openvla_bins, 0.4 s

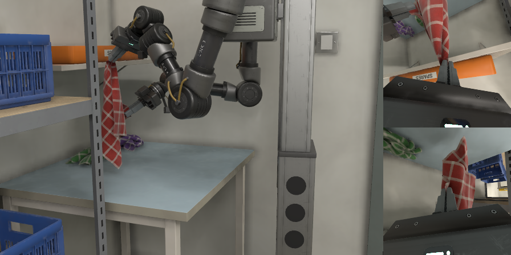R -236 -53 1635, -77 60 -24, 50 32 -80, 2. L -269 -239 1519, -64 50 58, -74 -23 -63, 2. Base. Camera 1236, -1 -98 -18

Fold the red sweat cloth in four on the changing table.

131 124 130 143 125 128 7 127 130 126 92 155 160 7 128 128 128
